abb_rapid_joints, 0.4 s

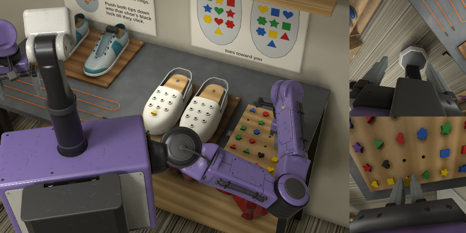R joints 132 127 56 109 25 123 -111, 284 -588 34, 0 0 -100, 82 -57 0, 18. L joints 151 38 44 112 -22 -91 76, 439 175 246, 0 0 -100, 0 -100 0, 94. Torso joints 700. Base. Camera -782 -146 1263, 71 -8 -70, -15 -99 -4
T_ROB_R: MoveAbsJ [132.2,127.2,55.8,109.4,24.9,123.3,-110.5], vmax, fine, tool0;
T_ROB_R: g_MoveTo 18.0;
T_ROB_L: MoveAbsJ [150.7,38.4,43.6,112.1,-21.9,-90.8,76.1], vmax, fine, tool0;
T_ROB_L: g_MoveTo 94.0;
Set_torso [700.3];
Set_base [0.0,0.0,0.0];

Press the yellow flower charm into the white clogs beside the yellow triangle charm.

T_ROB_R: MoveAbsJ [134.4,117.9,55.8,117.9,27.4,132.2,-99.7], vmax, fine, tool0;
T_ROB_R: g_MoveTo 0.2;
Set_base [0.2,0.0,0.0];
